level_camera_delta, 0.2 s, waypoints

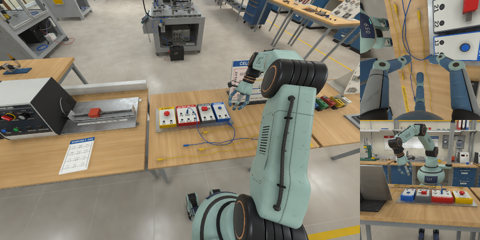R 330 538 487, -23 90 -38, 46 44 77, 44, tips 0 -30 147, 26 15 147, -26 15 147. Base. Camera 715, 0 81 58, 100 0 0

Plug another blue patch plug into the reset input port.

R504500497495529504502t500499500i501501500m499500500 B500500500
